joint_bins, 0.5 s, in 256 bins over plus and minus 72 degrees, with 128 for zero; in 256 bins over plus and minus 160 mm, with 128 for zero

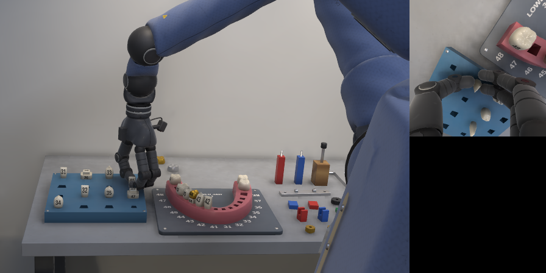R joints -32 131 10 108 -52 22 -14, 669 -574 831, 2 -1 -100, -83 56 -2, 8, tips 0 -17 159, 15 10 160, -15 15 161. Torso joints 510. Base. Camera 94 777 1420, 27 -92 -30, -95 -31 7

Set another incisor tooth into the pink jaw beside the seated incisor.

128 128 128 128 128 128 128 0 128 132 126 128 129 127 128 125 127 128 128 128 128
